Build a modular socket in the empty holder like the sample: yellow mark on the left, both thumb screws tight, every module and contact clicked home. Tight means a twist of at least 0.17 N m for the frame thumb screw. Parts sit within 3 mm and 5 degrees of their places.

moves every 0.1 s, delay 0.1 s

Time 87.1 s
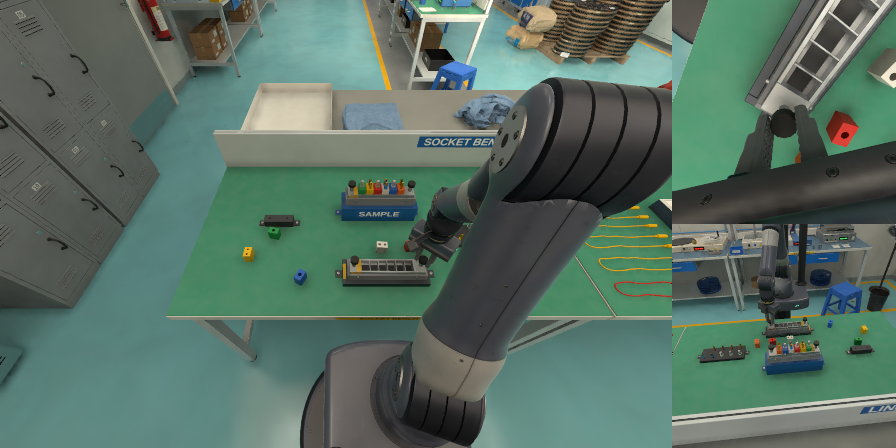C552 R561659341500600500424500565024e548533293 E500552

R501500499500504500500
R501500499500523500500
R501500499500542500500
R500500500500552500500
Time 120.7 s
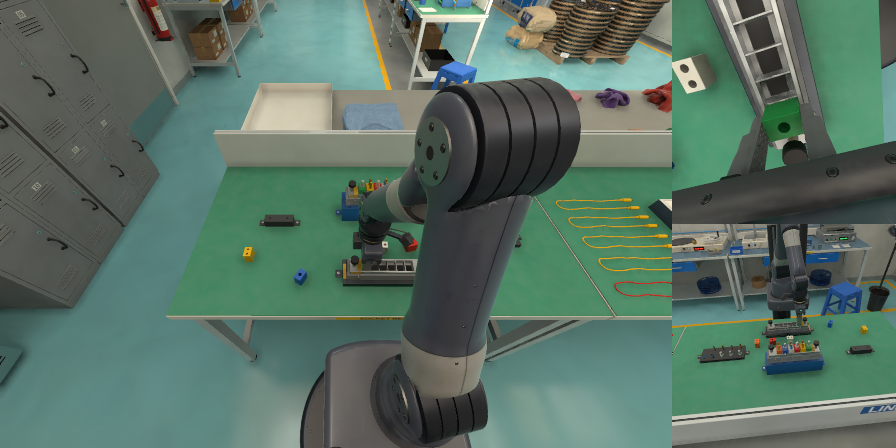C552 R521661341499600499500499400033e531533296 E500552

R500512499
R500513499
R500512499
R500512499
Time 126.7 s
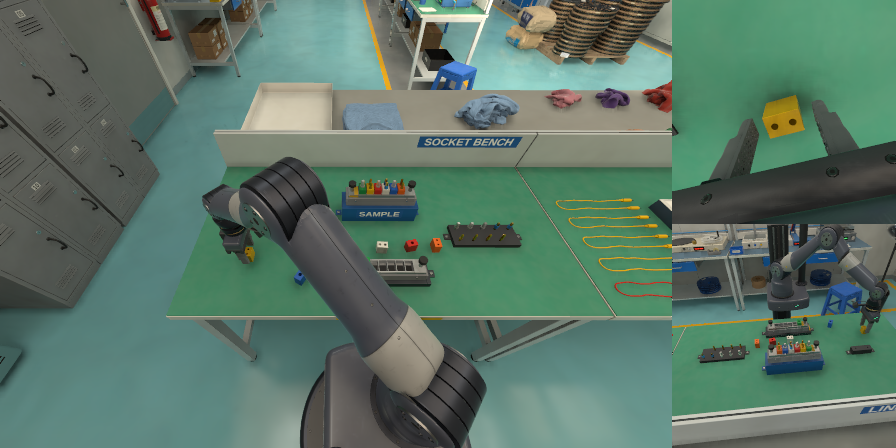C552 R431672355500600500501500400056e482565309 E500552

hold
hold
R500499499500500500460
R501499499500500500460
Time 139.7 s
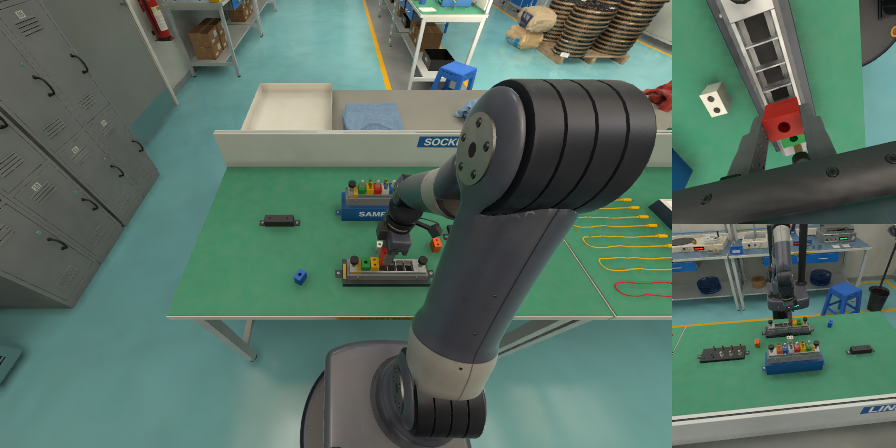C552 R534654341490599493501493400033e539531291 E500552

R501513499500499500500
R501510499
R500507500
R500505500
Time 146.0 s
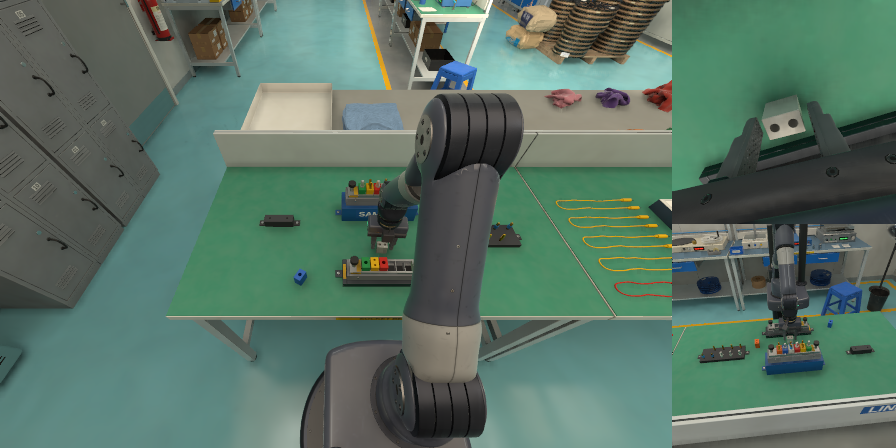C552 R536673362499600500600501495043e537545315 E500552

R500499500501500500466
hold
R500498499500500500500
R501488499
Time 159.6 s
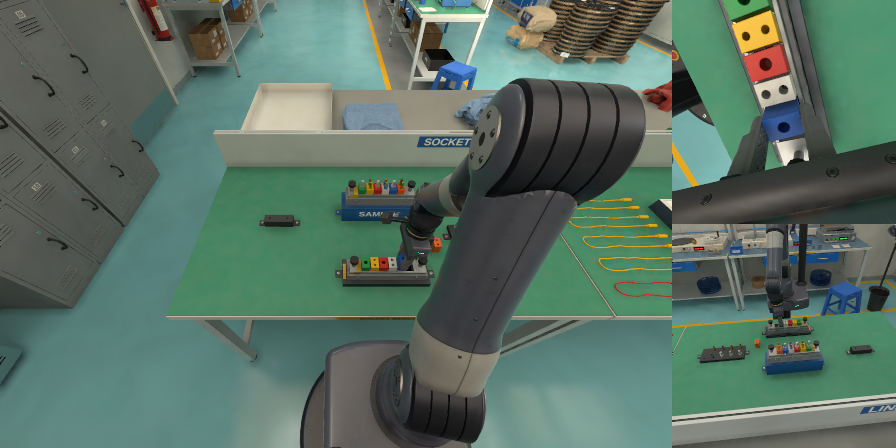C552 R547660341490599492499508600033e544534297 E500552

R502500501502500499500
R501500500503500496500
R500501500504500494500
R500502499505500493500
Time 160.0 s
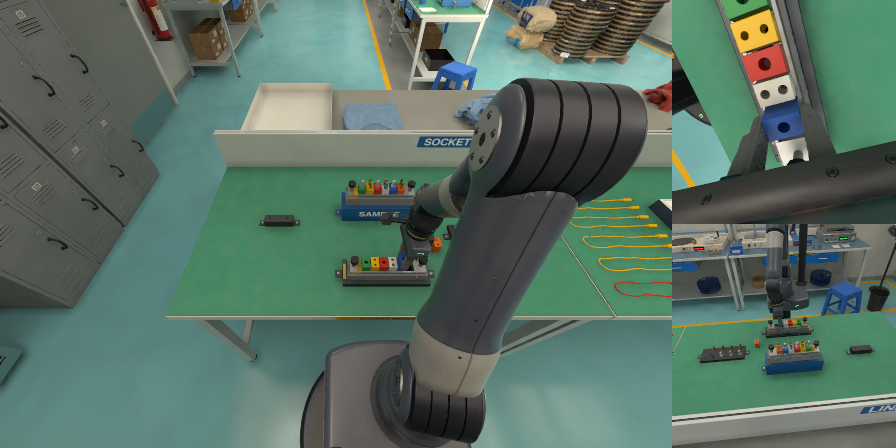C552 R547660341492600494499506600033e544534297 E500552

R500503499504500494500
R500506499
R500509499501500499500
R500512499
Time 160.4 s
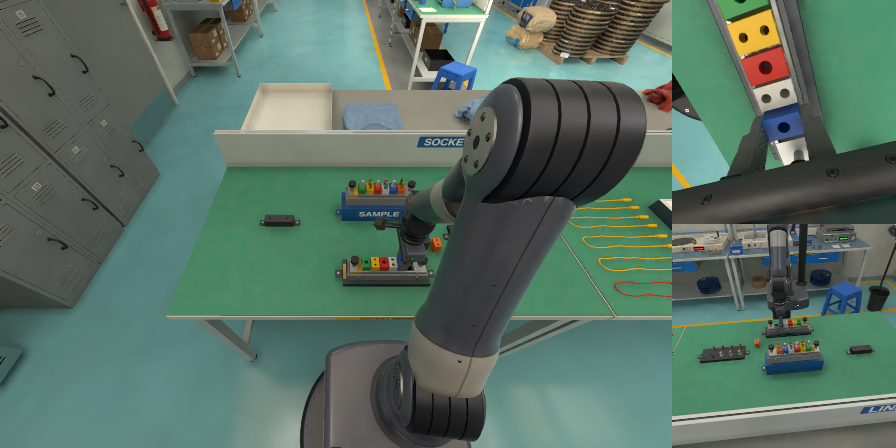C552 R547662341500600500499500600033e542533296 E500552

R500513499
R500513499
R500514499
R500511499
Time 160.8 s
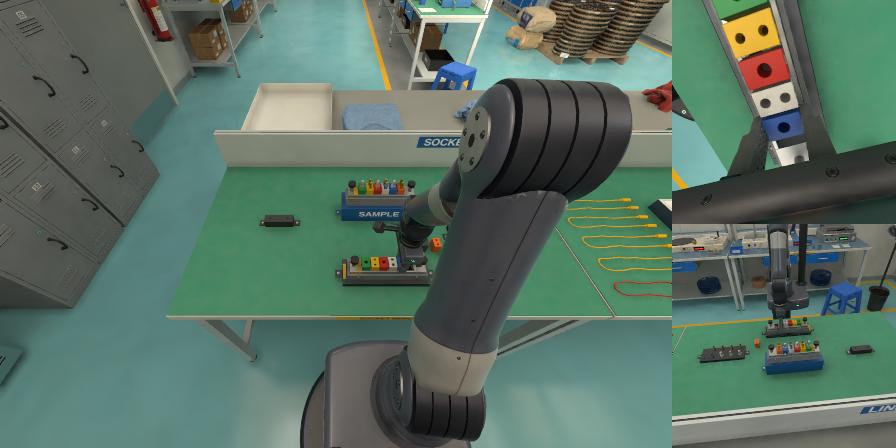C552 R547664341501600501500499600033e542534298 E500552

R500510499
R500506499
R500501499
R500498499
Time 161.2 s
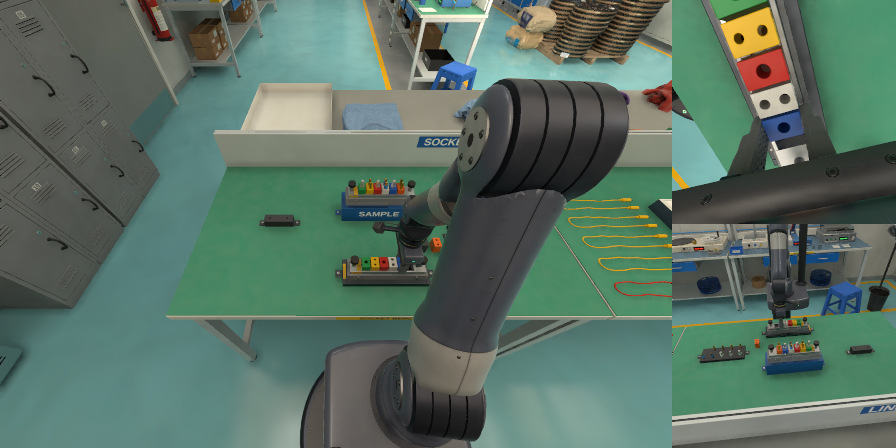C552 R547664341501600500500500600033e542534298 E500552

R500496499
hold
hold
hold
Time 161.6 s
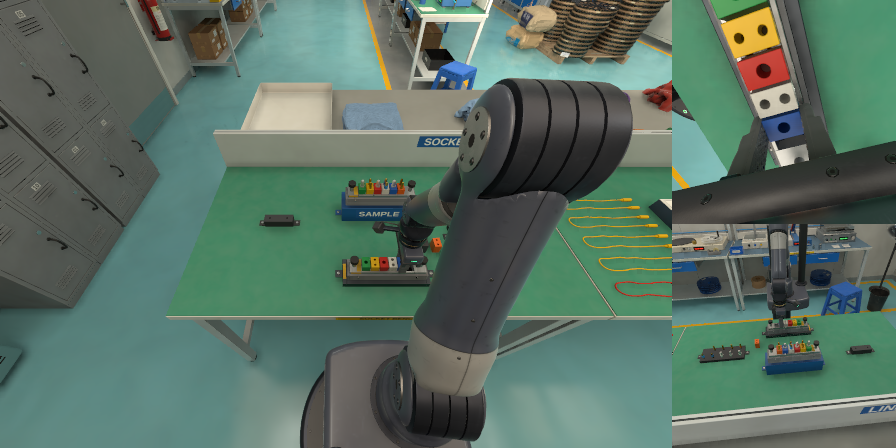C552 R547664341501600500500500600033e542534297 E500552

R500498499
R500500499500500501513
hold
hold
hold
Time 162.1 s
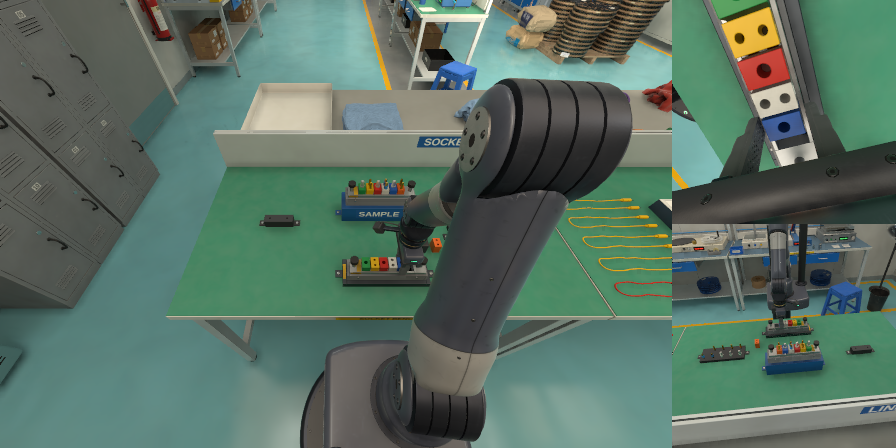C552 R547664341500600500500500600046e542534297 E500552

R501498500500500500510
R502488501
R505476503
R517469511500499500500
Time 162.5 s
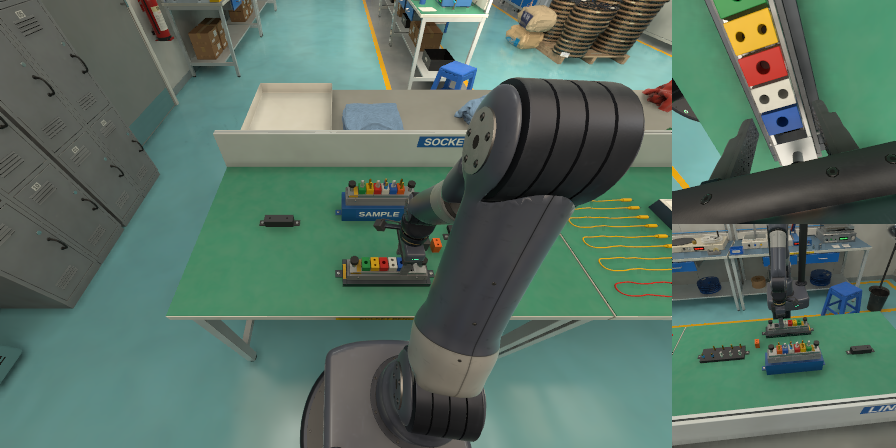C552 R547661341500600500500500600056e542533295 E500552

R529470519
R539484526
R544499530500499500500
R545509530
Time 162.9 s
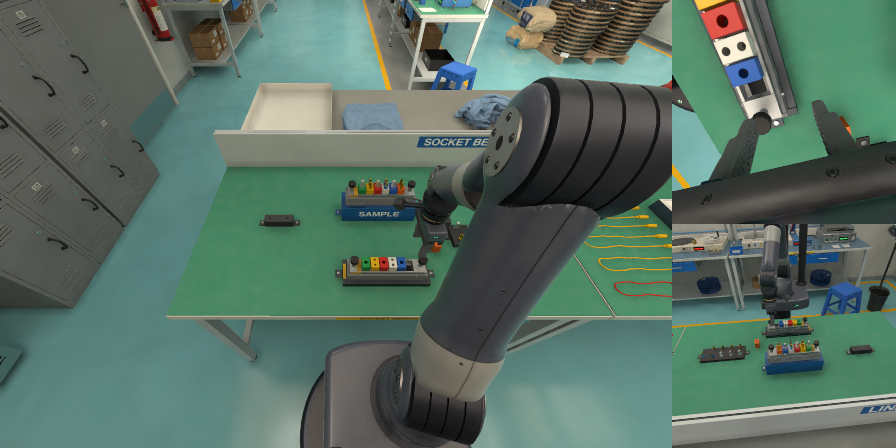C552 R560651350500600500499500600056e545532292 E500552

R544513528
R537516524
R528518518
R516516510500499499500
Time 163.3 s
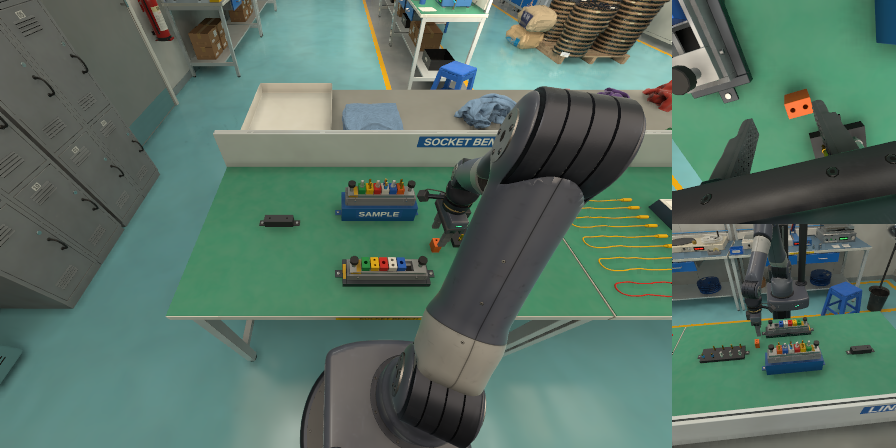C552 R577657362499600500498500600056e555539304 E500552

R507513505
R502507501501500500500
hold
hold
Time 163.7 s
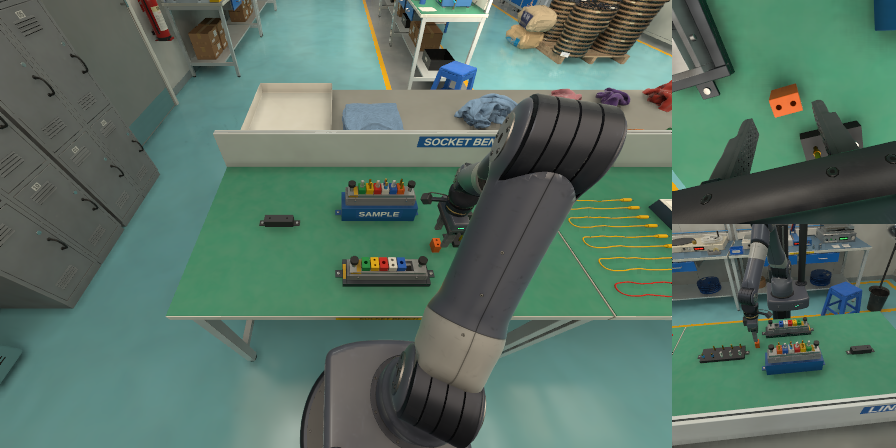C552 R581662364500600500497500600056e559544309 E500552

hold
hold
R500509501
R500519501
R500523501
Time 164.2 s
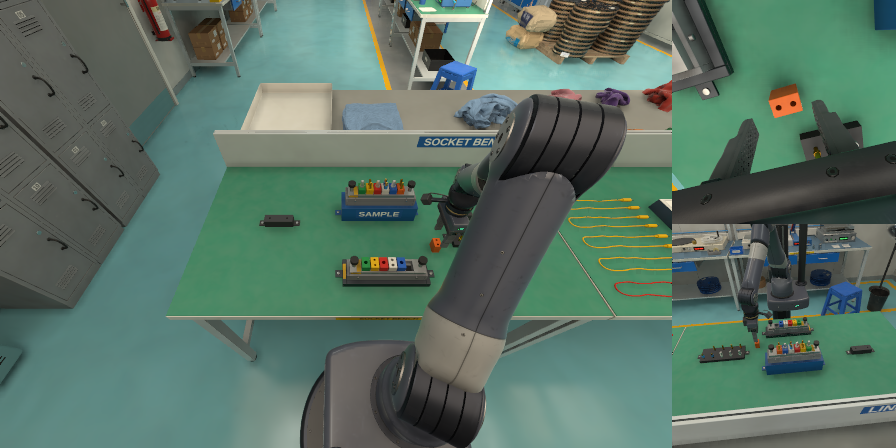C552 R581663364500600500497500600056e559544311 E500552

R500521500
R500515499
R500508499
hold
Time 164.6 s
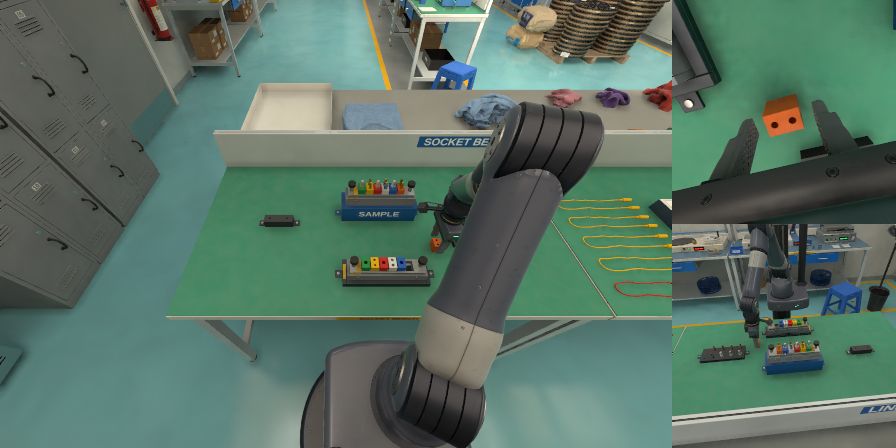C552 R581672365500600500497500600056e561549315 E500552

hold
R500499499500500499460
R500500499500500500460
R500500500500500500460
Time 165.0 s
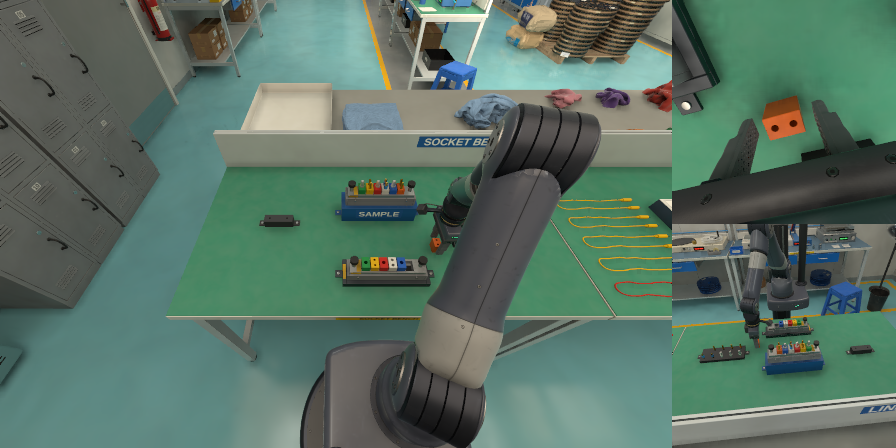C552 R581673364500600500497500600054e561549316 E500552

R500499500500500500460
R500499499500500500464
hold
R500498499
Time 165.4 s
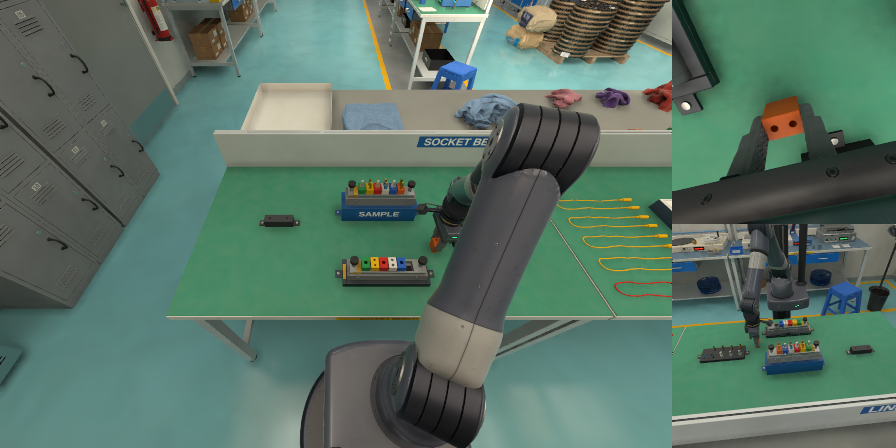C552 R581673365500600500497500600033e561549316 E500552

R500489500
R499477499
R495464496
R490456492499500501500
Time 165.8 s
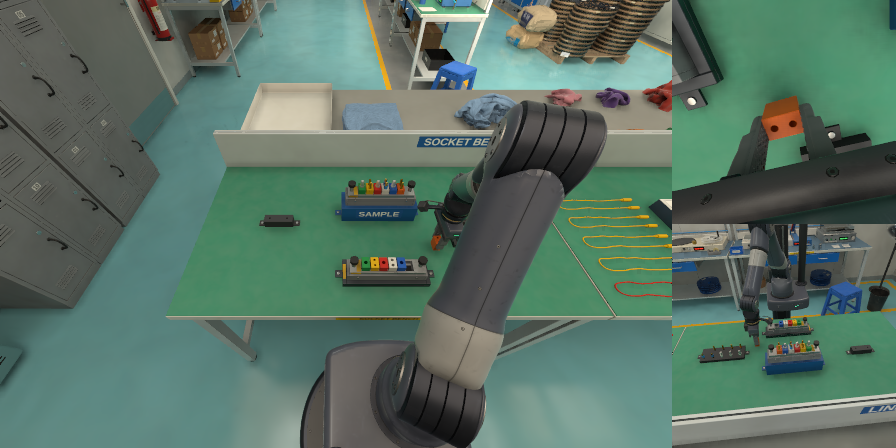C552 R581668364500600500497500600033e560547313 E500552

R482459484498500503500
R473465476497501504500
R467475471497501504500
R463483468497501504500
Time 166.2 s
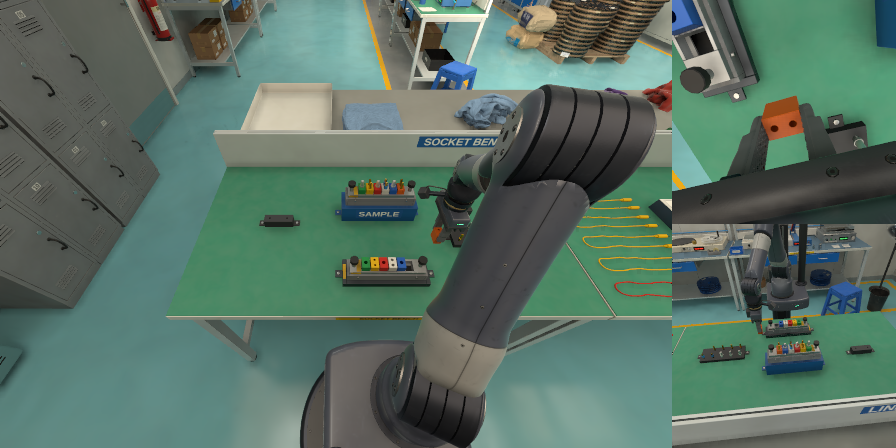C552 R573651358497600498498502600033e553537301 E500552

R463491468497500504500
R465497470497500504500
R474507477497501503500
R485515486
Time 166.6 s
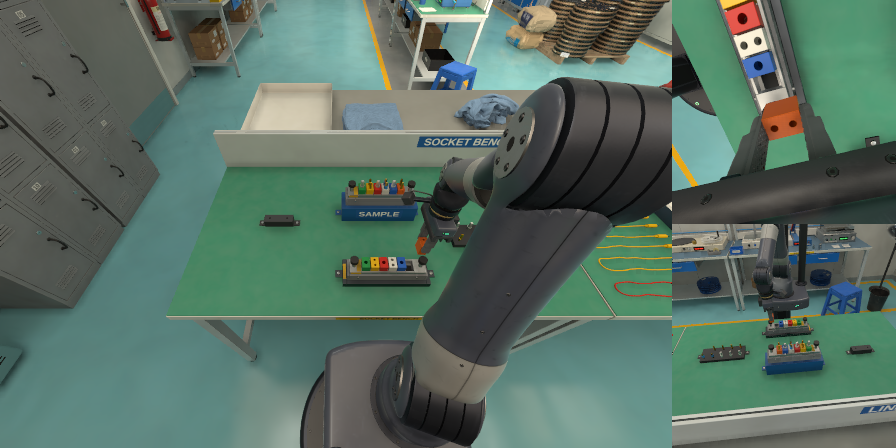C552 R557647344491599494498506600033e546531289 E500552

R493516494
R498513498500500501500
R500507500
hold
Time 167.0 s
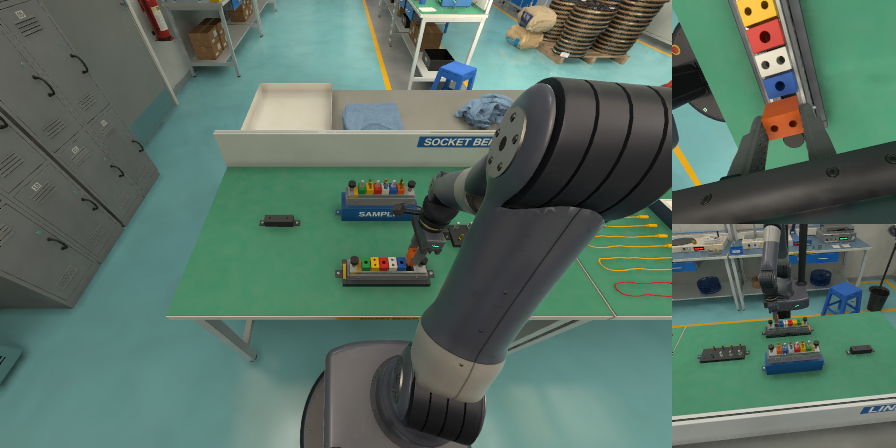C552 R553653341490599492499508600033e546532292 E500552

hold
hold
R501506499
R501513499
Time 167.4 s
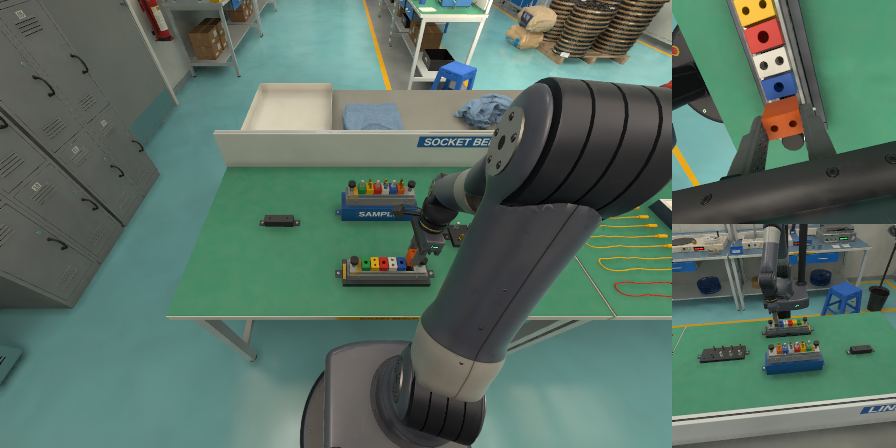C552 R553654341490599492499508600033e546532292 E500552

R501514499
R501510499
R501506500
R500504500
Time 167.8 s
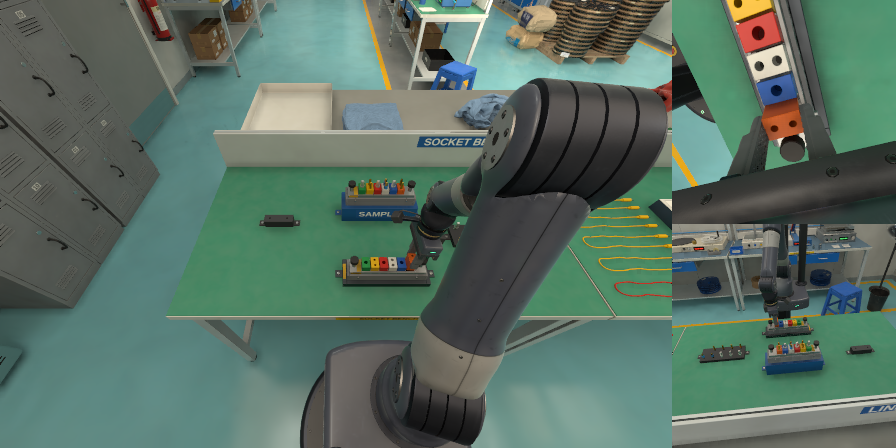C552 R553659341489599492499508600033e547534296 E500552

R500503500
hold
R501500500501500499500
R501500501501500498500
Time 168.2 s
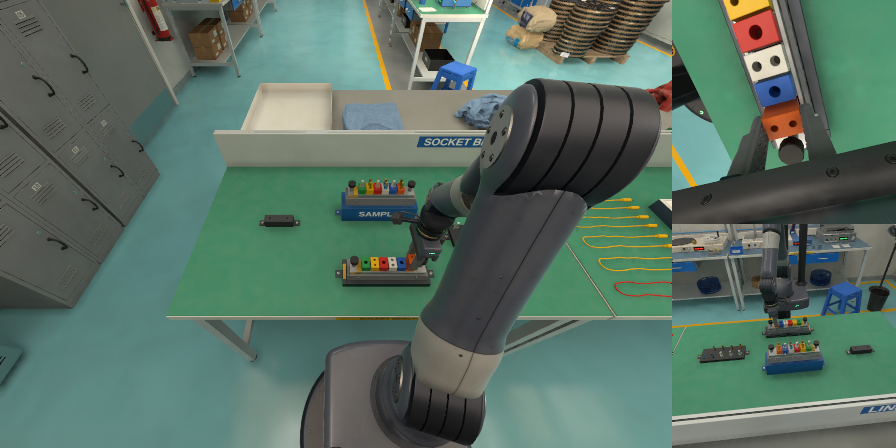C552 R553660341490599492499508600033e547534297 E500552

R501500500502500496500
R500501500504500494500
R500502499505500494500
R499503499504500495500
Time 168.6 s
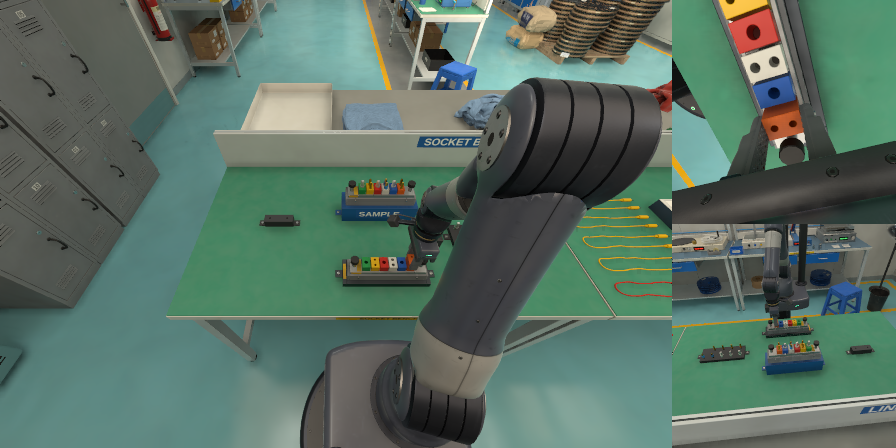C552 R553661341497600497499503600033e546534296 E500552

R499505499503500497500
R499509499
R499512499
R499513499
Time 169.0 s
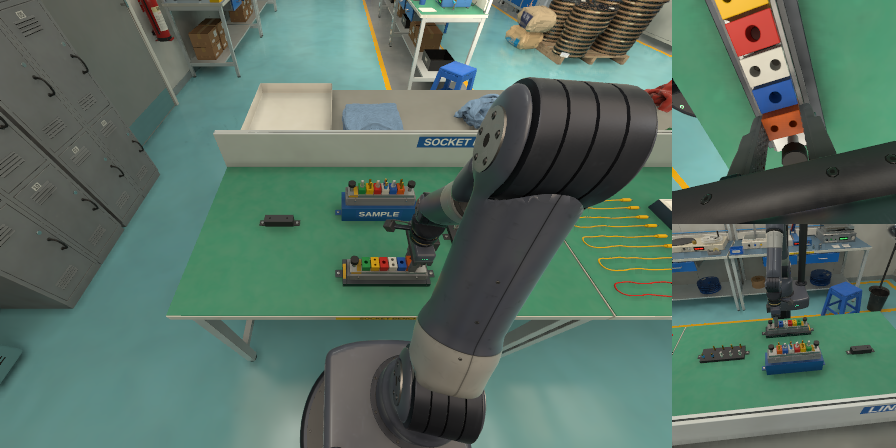C552 R553663341501600500499500600033e545533296 E500552

R500513499
R500514499
hold
hold
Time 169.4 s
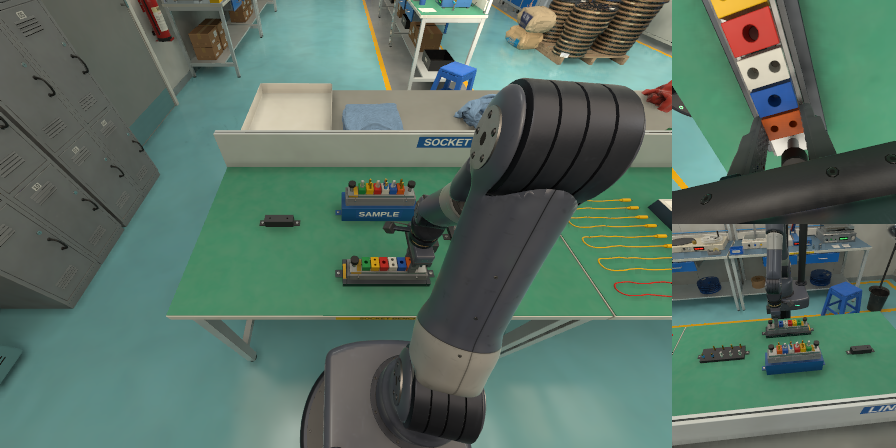C552 R553664341500600500499500600033e545534298 E500552

R499506499
R499502499
R499499499
R499497499
R500496499
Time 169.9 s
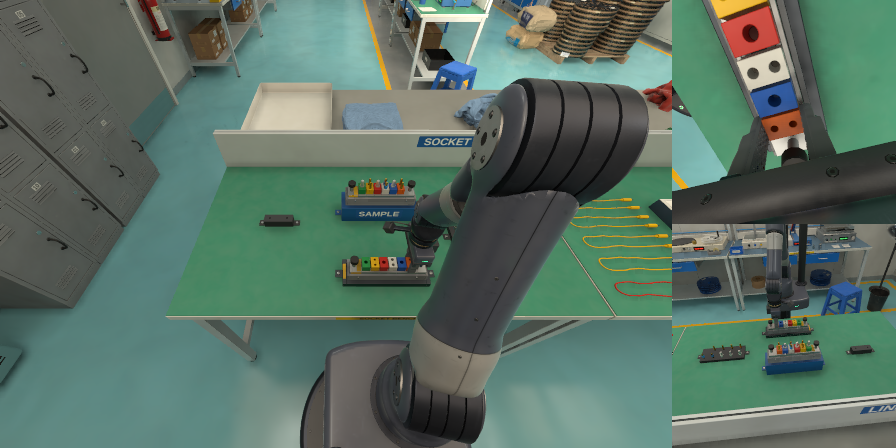C552 R553664341500600500499500600033e545534297 E500552

R500496499
hold
hold
R500499499
R500501499500500500513
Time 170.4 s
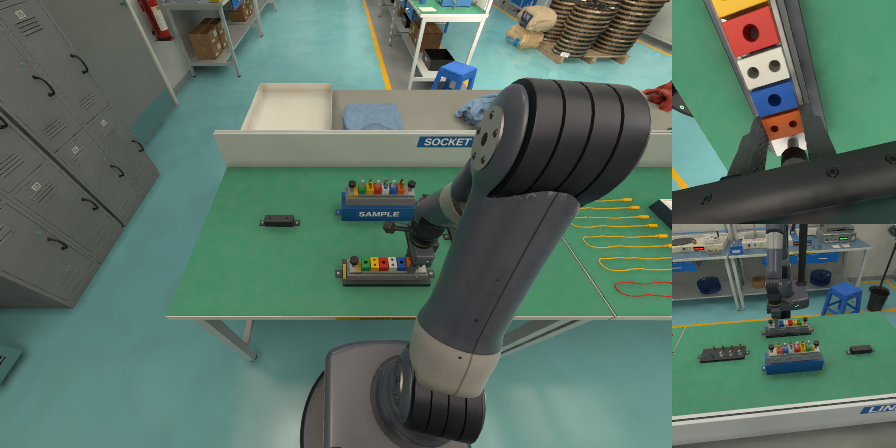C552 R553664341500600500499500600033e545534297 E500552

hold
hold
hold
R501499500
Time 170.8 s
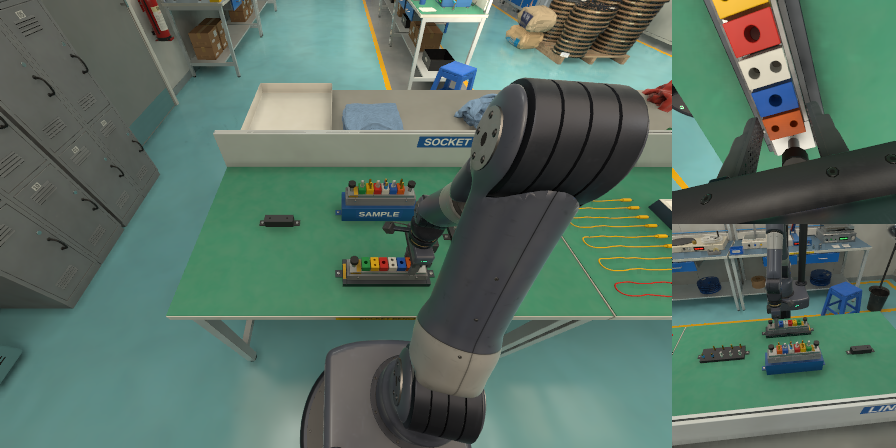C552 R553664341501600500499500600046e545534297 E500552

R501489500
R501478500
R504472502500502500500
R509473508500507500479
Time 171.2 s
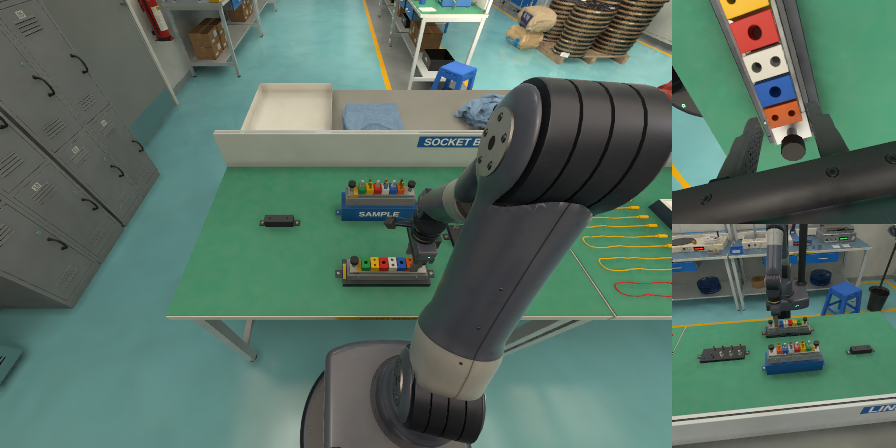C552 R553658341501600500500500600046e544532293 E500552

R521482518500518500500
R532492526499529500500
R538501531499535500500
R539506533500536500500
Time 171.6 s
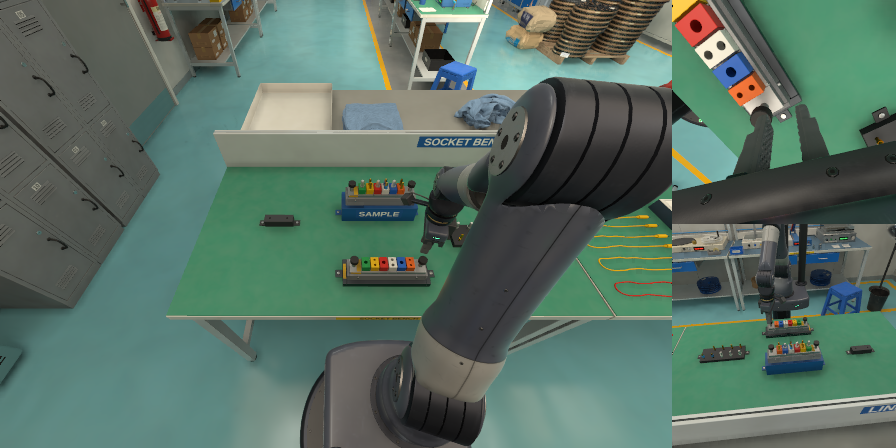C552 R564651350500600499532500595025e547532292 E500552

R539508533501537500500
R540507533501537500500
R540507532500538500500
R540507532500537499500
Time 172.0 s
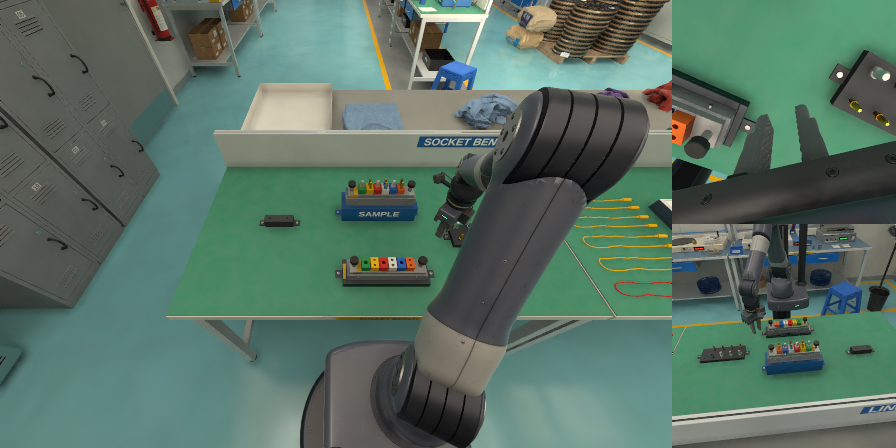C552 R581654364500600500577500564025e556540304 E500552

R538507531500535499500
R534506528500532499500
R528506523501527500500
R521506517501521500500
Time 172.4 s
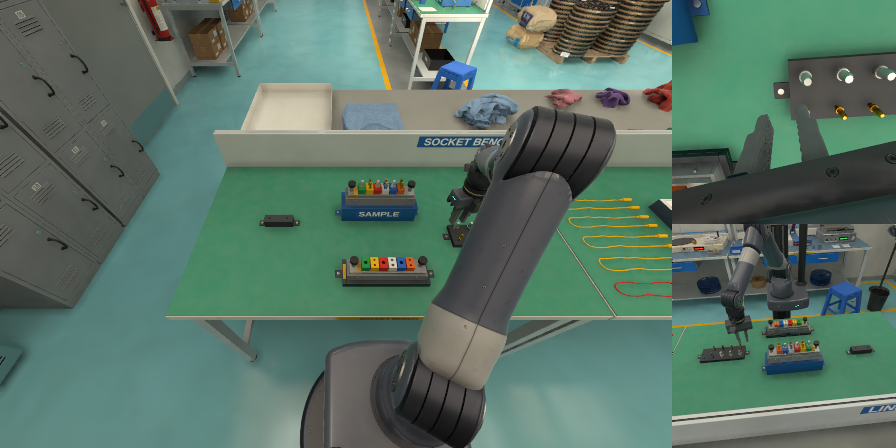C552 R596657377500600499598500518025e565550315 E500552

R513507510500514499500
R506507505500507499500
R502505502
R501501500
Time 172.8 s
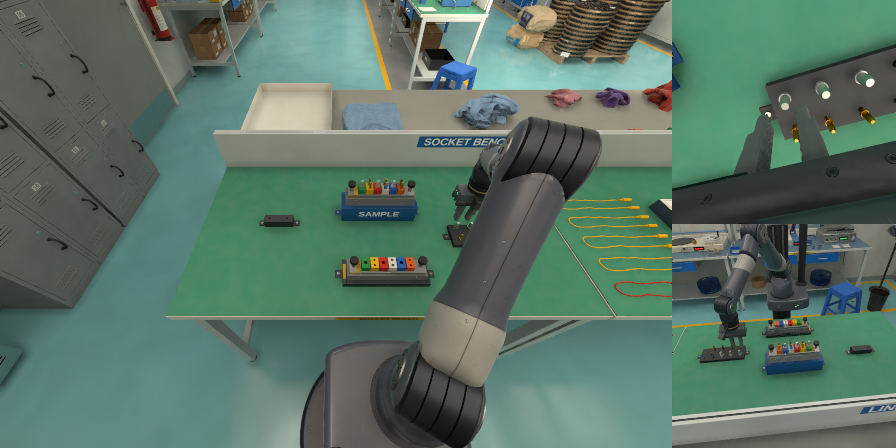C552 R601660381500600499600500500025e569556319 E500552

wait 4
R499499499
hold
hold
hold
R500508499
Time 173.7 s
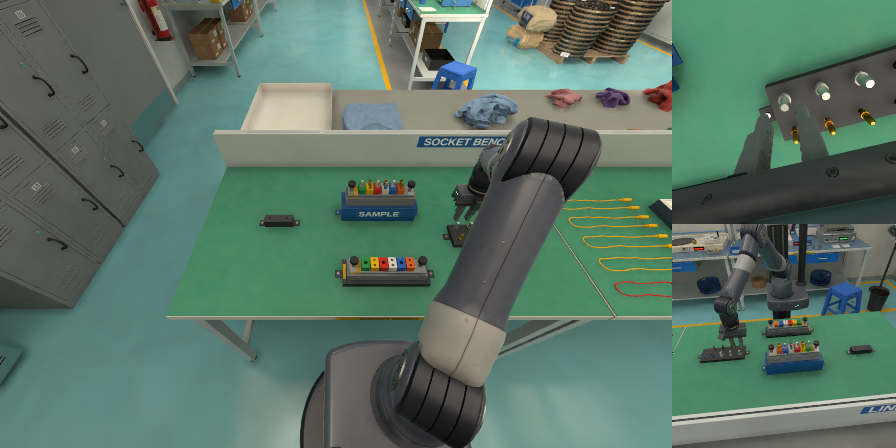C552 R601660381500600500600500501025e569556319 E500552

R500517499
R500521499500501500500
R501518499
R500513499
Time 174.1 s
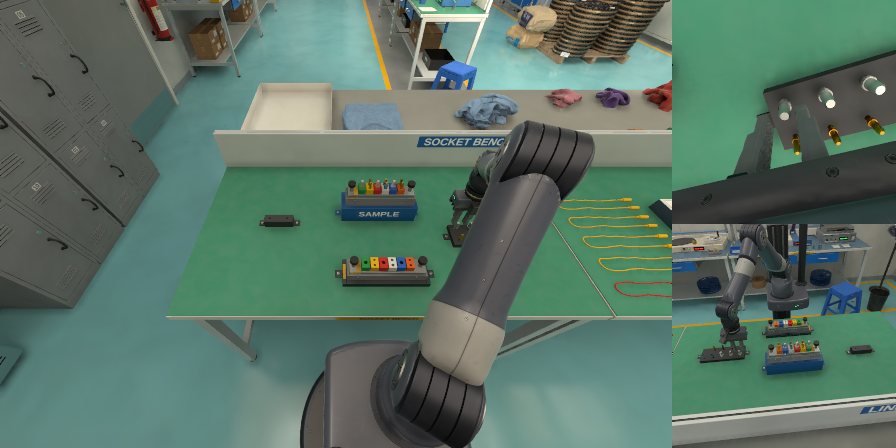C552 R601666382500600500600500500025e570558321 E500552

R500507499
R499503499
hold
hold
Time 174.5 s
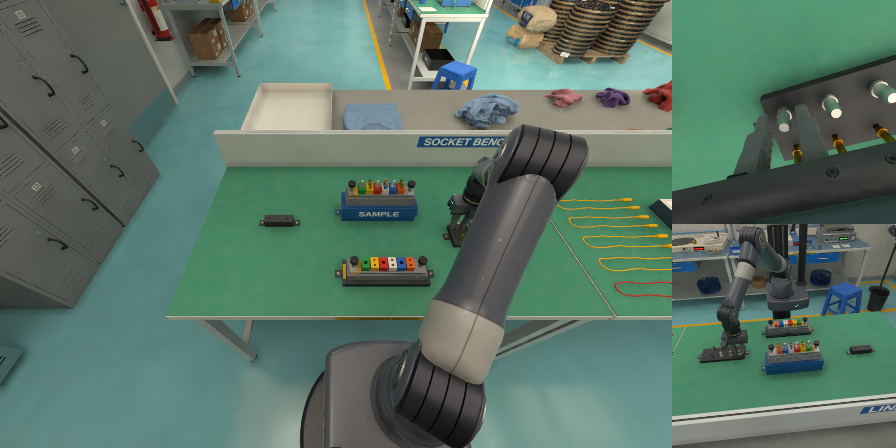C552 R602670381500600500600500500025e571560323 E500552

R500499499501500500475
hold
R500499500500500500500
R500499500
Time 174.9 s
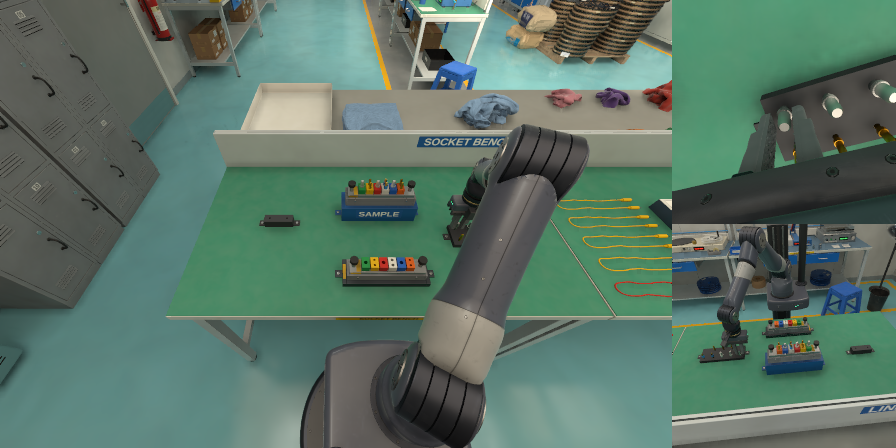C552 R601670381500600500600500500014e571560323 E500552

hold
hold
R500497499
R499487499
R495477497
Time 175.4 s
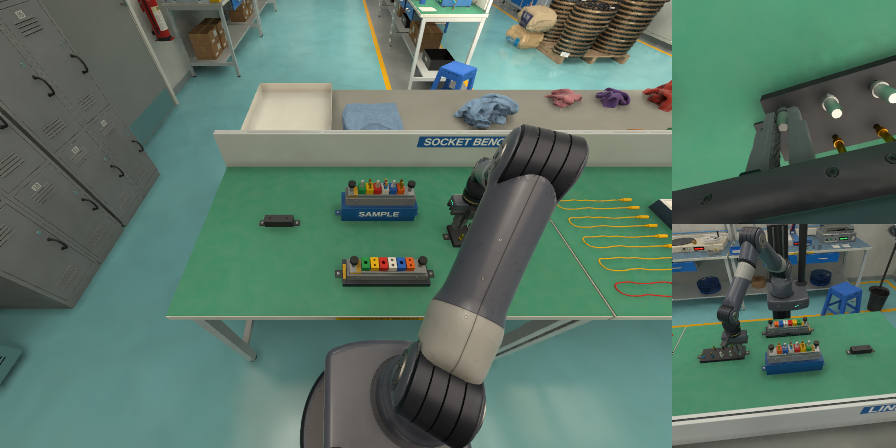C552 R602670381500600500600500500010e571560323 E500552

R481473490
R466475482
R456480477
R452486475
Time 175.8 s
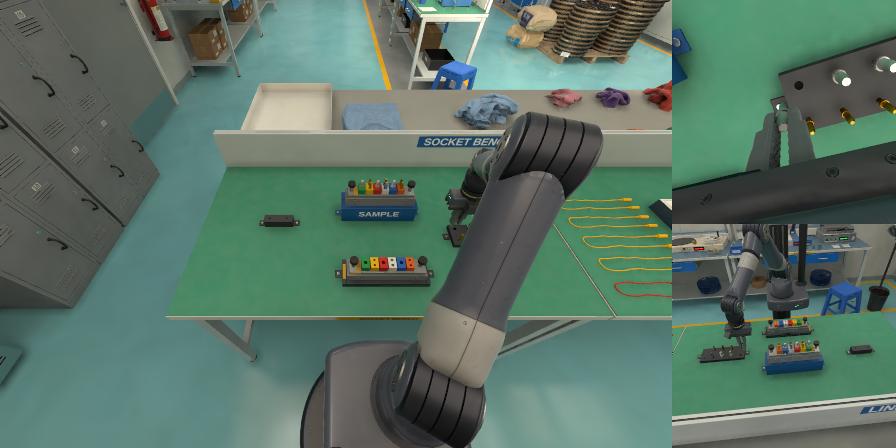C552 R594660378500600500600500500010e565551317 E500552

R451490474
R451491474
R451490474
R451490474500499501500
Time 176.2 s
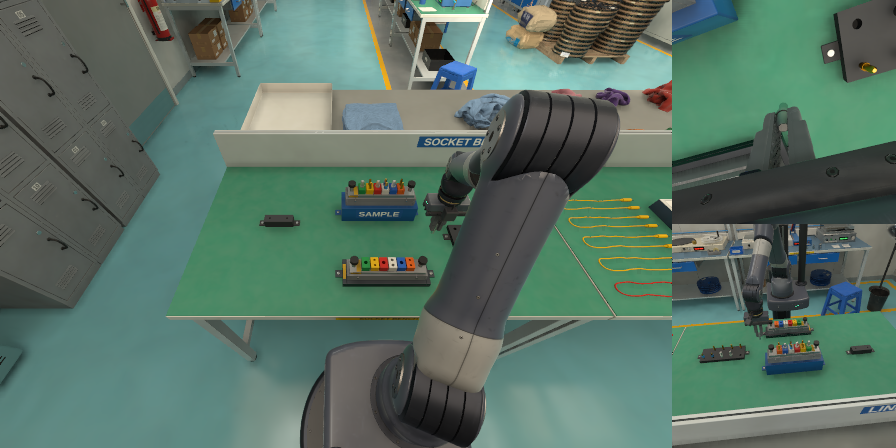C552 R573655367501600500600499500010e553541307 E500552

R451491474
R452491475
R451491475
R451491475
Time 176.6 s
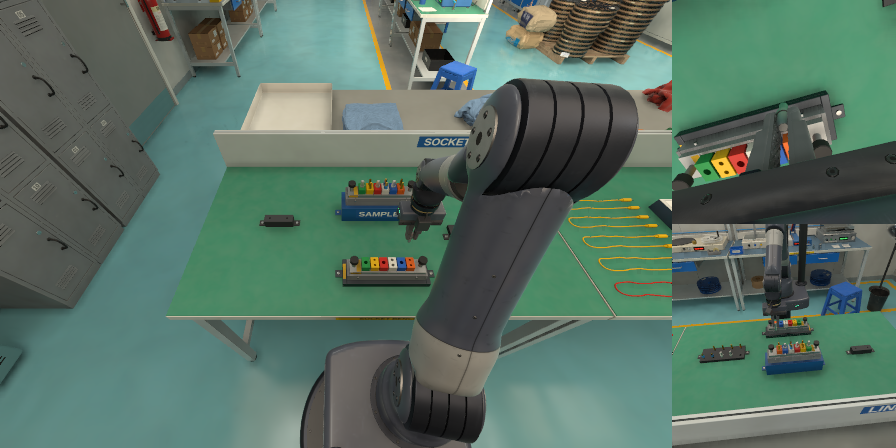C552 R552652356500600501600500501010e543534297 E500552

R452491476
R454492476
R460498479
R467504483
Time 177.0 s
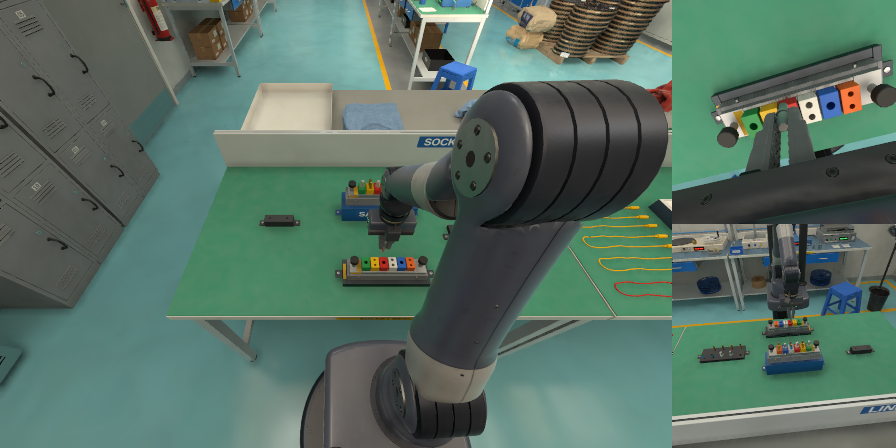C552 R531648345500600501600500501010e536530286 E500552

R481508490
R492509496
R497507498
hold
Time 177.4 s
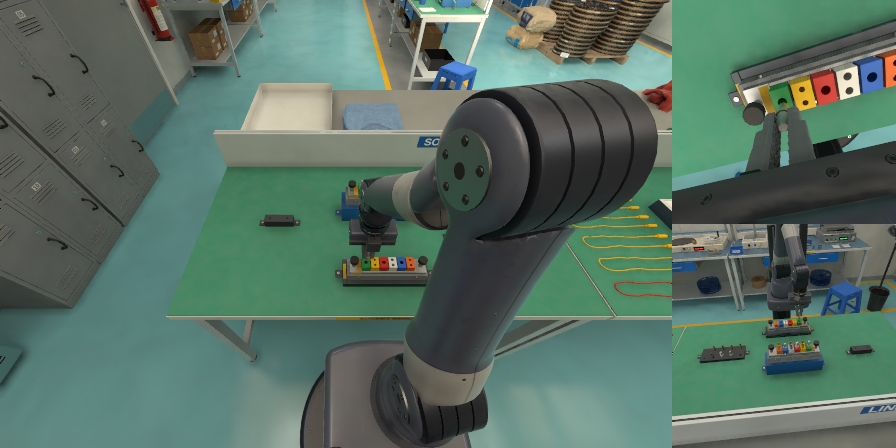C552 R521651340500600500600500501010e533530286 E500552

hold
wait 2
R501499501
hold
R501500501
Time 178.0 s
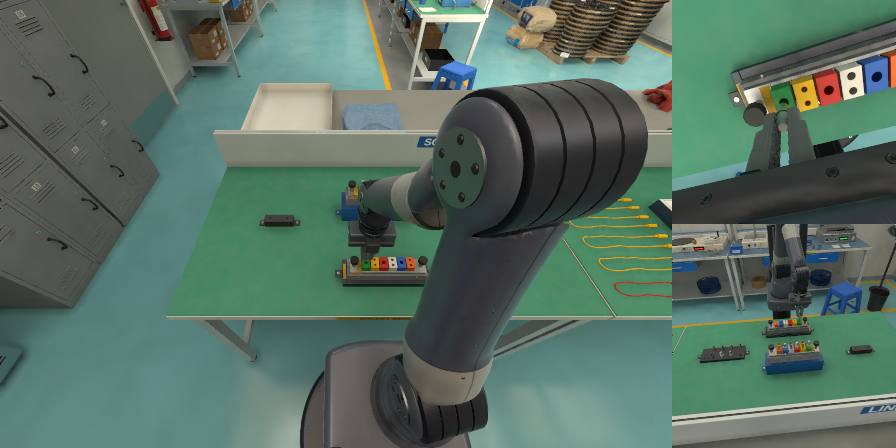C552 R521652340500600500600500501010e533530286 E500552

hold
R501500500
hold
R501500499
R501502499
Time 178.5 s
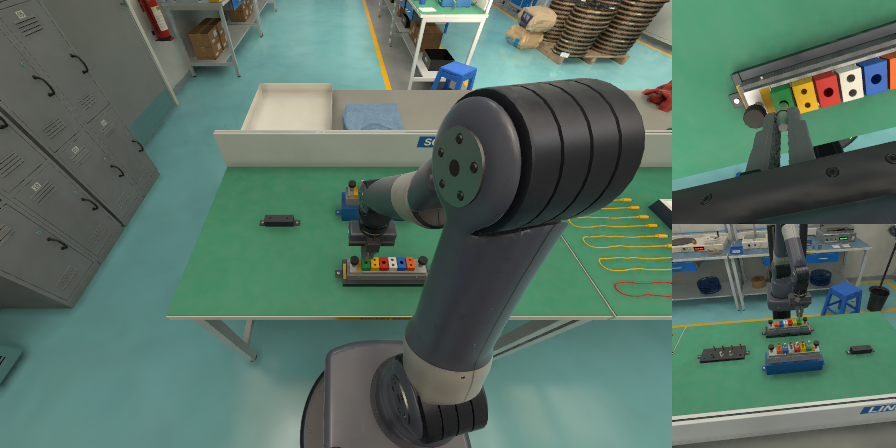C552 R521652341500600500600500501010e533530287 E500552

R501505500
R500506500
R500506500
R500508500
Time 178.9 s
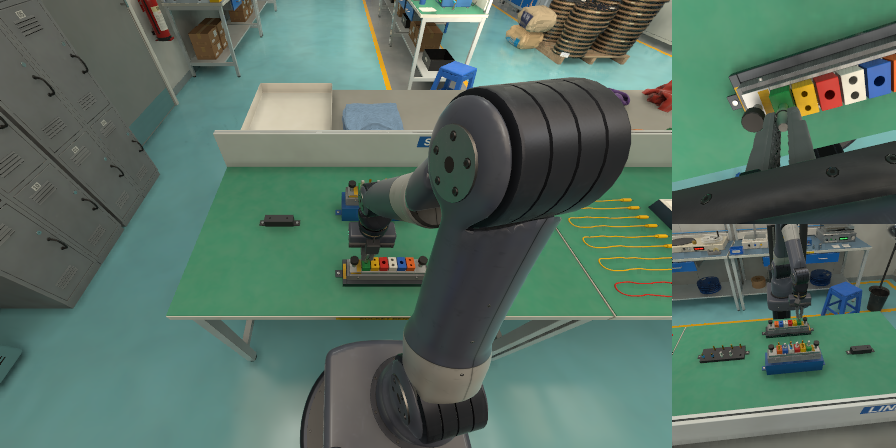C552 R521654341500600500600500501010e532531288 E500552

R500513499
R500518499499500500500
R500522499
R500525499
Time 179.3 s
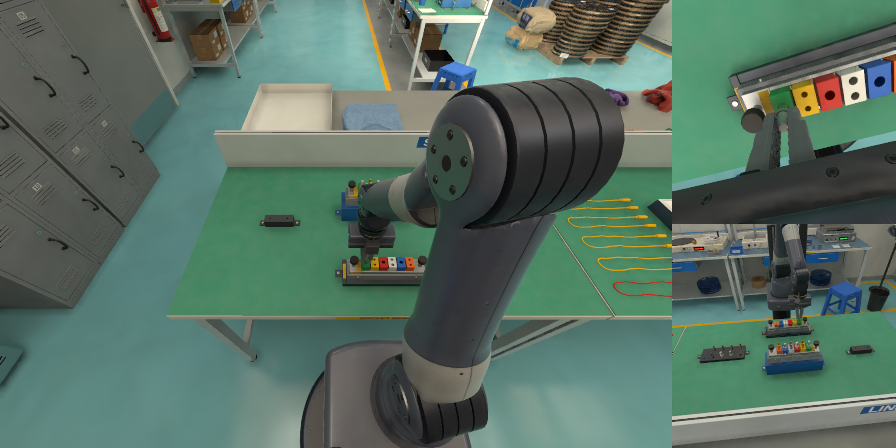C551 R521654342500600501600500501010e532531290 E500552

R500501502500500500500
hold
hold
hold
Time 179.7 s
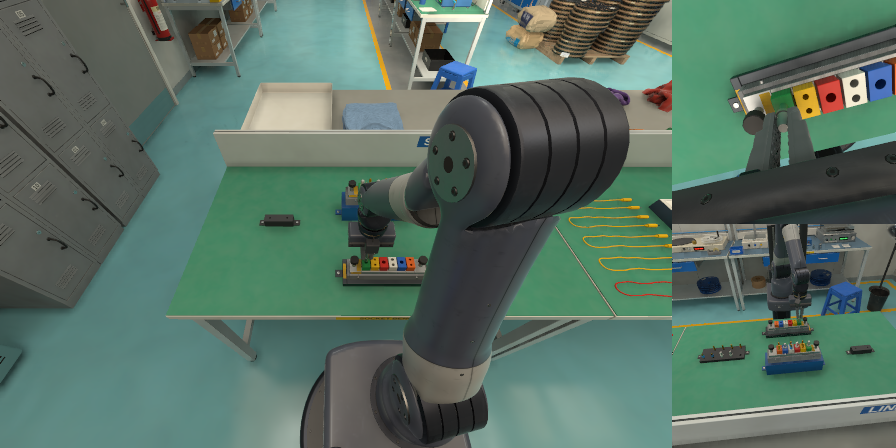C552 R521654341500600501600500501010e532531288 E500552

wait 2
R501499499
hold
R500497500
R500492500
R501490499
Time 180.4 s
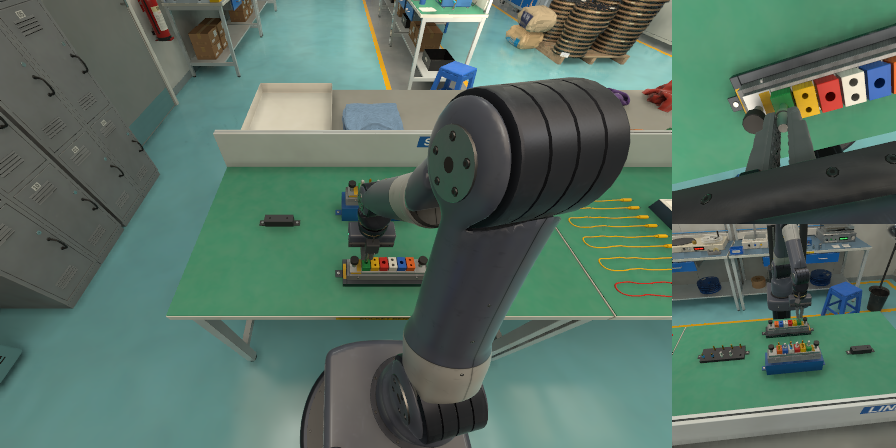C552 R521653341500600501600500501010e532531288 E500552

R501495498499500500500
R500501498
R500502498499500500500
hold
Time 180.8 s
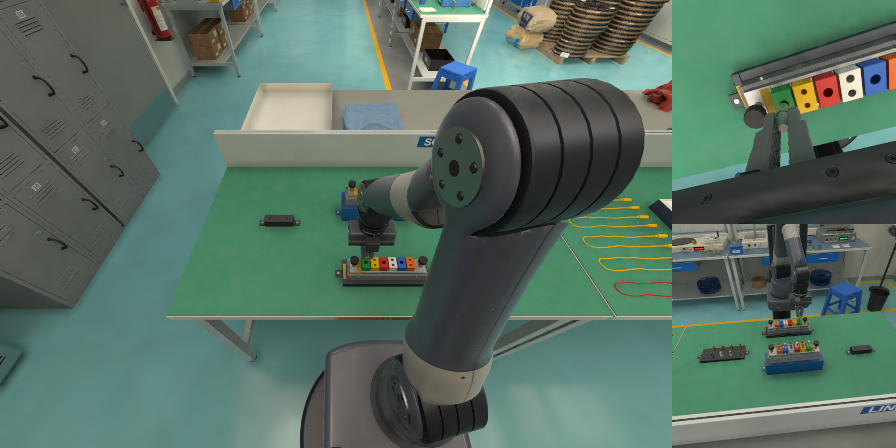C552 R521652341500600500600500501010e532530287 E500552

hold
R501499500
hold
R501500500
R501503500
R501506500501500500500
